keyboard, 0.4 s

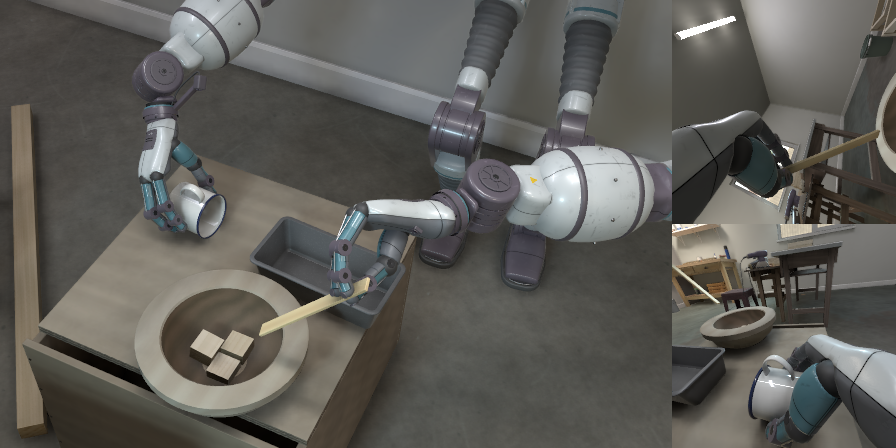R -213 1089 1098, 53 79 -30, -50 1 -87, 78, tips 21 8 153, 30 108 154, 6 106 155. L 58 836 703, -43 38 -82, 78 61 -13, 0, tips 21 -47 153, 30 -67 154, 5 -67 154. Camera 1483, 4 71 70, 100 -5 0

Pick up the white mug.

R> x17 thumb 1 20 -1 index 0 -12 -1 middle 0 -4 -1
